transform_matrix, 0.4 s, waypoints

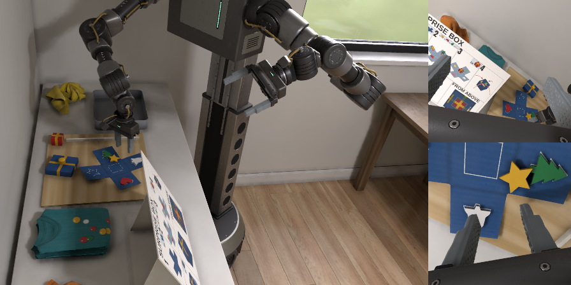R 442 -49 77, -5 -1 -100, 16 -99 0, 48. L 436 413 505, 81 -40 -42, -29 -91 31, 110. Base. Camera 1304 975 1040, -68 -48 -56, -65 75 14
right matrix: 0.986 0.158 -0.055 0.442 0.157 -0.988 -0.008 -0.049 -0.055 -0.001 -0.998 0.077; gripper: 0.048
left matrix: 0.507 -0.286 0.813 0.436 0.132 -0.906 -0.401 0.413 0.852 0.311 -0.422 0.505; gripper: 0.110
base: 0.000 0.000 0.000

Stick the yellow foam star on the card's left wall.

right matrix: 0.988 -0.153 -0.022 0.453 -0.153 -0.988 0.001 -0.060 -0.022 0.003 -1.000 0.077
left matrix: 0.507 -0.286 0.813 0.436 0.131 -0.907 -0.401 0.413 0.852 0.310 -0.422 0.505
